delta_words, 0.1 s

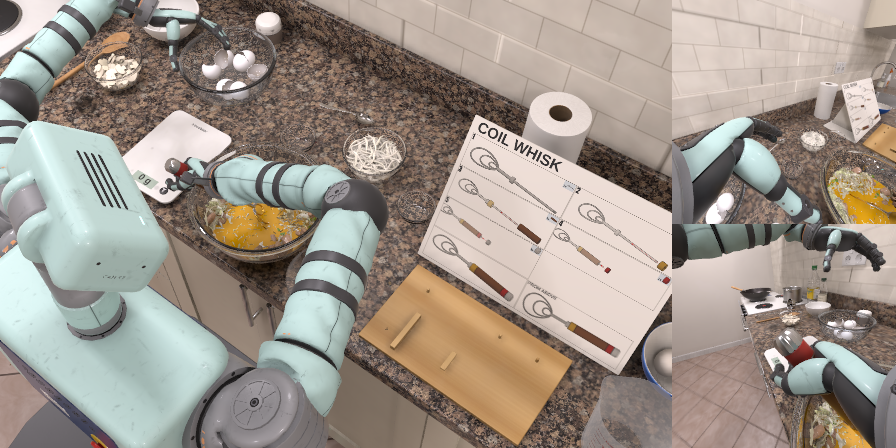R -323 1046 823, -72 67 -16, -16 7 99, 0, tips 27 52 92, 18 33 59, 5 30 53. L -275 927 1055, 41 68 -60, -83 0 -56, 81, tips 13 15 101, 17 -93 102, 4 -94 103. Base. Camera 1197, -2 81 58, 100 2 0

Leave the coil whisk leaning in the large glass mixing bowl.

R left 4 down 22 near 13 tipnear 1 ccw 5 tipright 7t499508495i500499496m499505495 L right 0t501499500m500500500 B500500500
